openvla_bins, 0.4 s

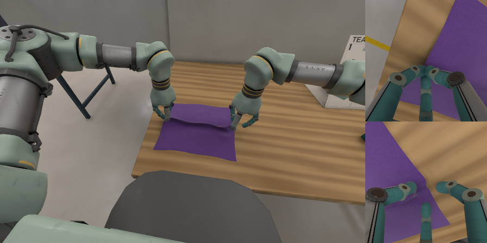R 216 8 569, 0 66 75, 36 70 -61, 37, tips 0 -26 146, 23 14 147, -23 13 146. L -70 -22 596, 0 66 75, 63 -59 51, 0, tips 0 5 147, 5 -4 148, -9 -6 147. Base. Head 9 49. Camera 1277, 0 -66 -75

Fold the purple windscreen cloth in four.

128 128 127 128 128 128 65 128 128 128 128 128 128 128 128 128 128 128 128 128 128 128 44 128 128 128 128 128 128 128 128 128 128 128 128 128 128
